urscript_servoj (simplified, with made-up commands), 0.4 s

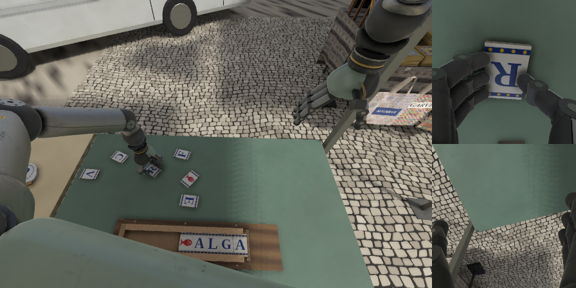R joints 132 28 -123 101 -72 33 68, 532 -174 453, 0 0 -100, 0 100 0, 126, tips 0 -75 145, 23 74 147, 0 74 147, -23 74 147. L joints 71 53 -112 76 -50 -3 97, 492 420 25, 0 -1 -100, -95 30 0, 30, tips 0 24 144, 23 -24 146, 0 -24 146, -23 -24 146. Torso joints 911. Base. Head 14 53. Camera 128 19 809, 58 14 -80, 24 -97 0
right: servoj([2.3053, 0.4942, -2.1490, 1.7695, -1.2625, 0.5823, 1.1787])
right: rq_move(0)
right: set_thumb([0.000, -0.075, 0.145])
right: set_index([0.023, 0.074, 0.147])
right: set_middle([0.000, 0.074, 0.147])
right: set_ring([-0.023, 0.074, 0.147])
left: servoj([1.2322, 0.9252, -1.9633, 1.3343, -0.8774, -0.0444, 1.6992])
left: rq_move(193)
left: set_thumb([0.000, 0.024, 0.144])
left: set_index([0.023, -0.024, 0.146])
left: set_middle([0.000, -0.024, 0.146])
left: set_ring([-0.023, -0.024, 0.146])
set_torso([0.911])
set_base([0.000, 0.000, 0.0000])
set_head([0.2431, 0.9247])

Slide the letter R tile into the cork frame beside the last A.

right: servoj([2.3058, 0.4947, -2.1486, 1.7706, -1.2626, 0.5822, 1.1792])
left: servoj([1.2434, 0.9338, -1.9581, 1.3492, -0.8925, -0.0470, 1.7028])
left: rq_move(224)
left: set_thumb([0.000, 0.002, 0.135])
left: set_index([0.023, -0.013, 0.144])
left: set_middle([0.000, -0.012, 0.143])
left: set_ring([-0.023, -0.014, 0.143])
set_base([0.000, 0.000, 0.0002])
set_head([0.2412, 0.9249])
